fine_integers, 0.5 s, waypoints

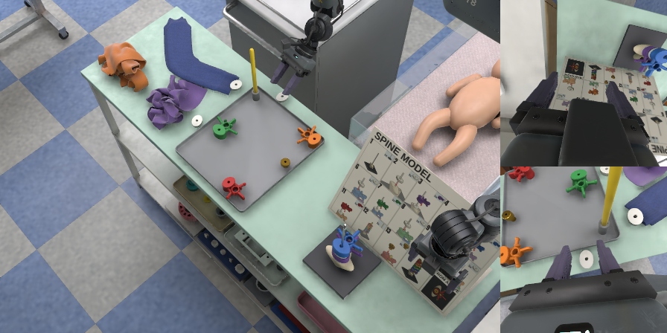R 159 -540 64, 70 -7 -71, -9 -100 1, 49. L 388 182 236, 0 0 -100, 0 -100 0, 94. Base. Camera 949 312 1504, -31 -42 -85, -73 68 -7
15940,-53988,6426,28590,-1306,11872,4875,38763,18169,23625,31413,2,1,9400,0,0,0

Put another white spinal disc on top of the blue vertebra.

15723,-53883,2673,28518,-1880,11808,4875,38755,18169,23598,31415,1,1,9400,-13,-12,-3
